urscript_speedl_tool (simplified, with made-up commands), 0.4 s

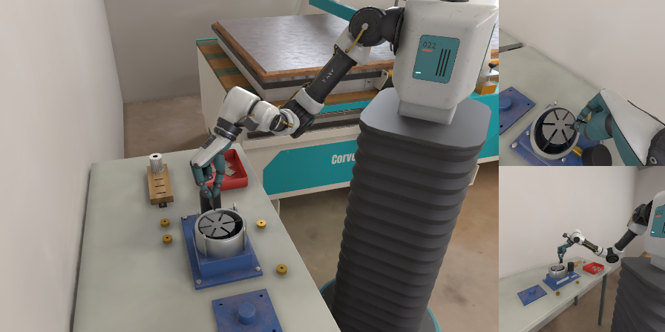R -95 561 780, 9 97 -22, -92 0 -40, 0, tips 15 40 124, 16 55 125, 7 45 65, -10 42 58, -22 41 52. Base. Camera 754, 0 53 85, 100 1 0

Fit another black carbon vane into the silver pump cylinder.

speedl(in_tool([0.156, -0.026, 0.065, 0.17, 0.01, -0.74]), a=5)
rq_move(255)
set_thumb([0.000, 0.000, 0.000])
set_index([0.000, 0.000, 0.000])
set_middle([0.000, 0.000, 0.000])
set_ring([0.000, 0.000, 0.000])
set_little([0.000, 0.000, 0.000])
set_base([0.000, 0.000, 0.000])
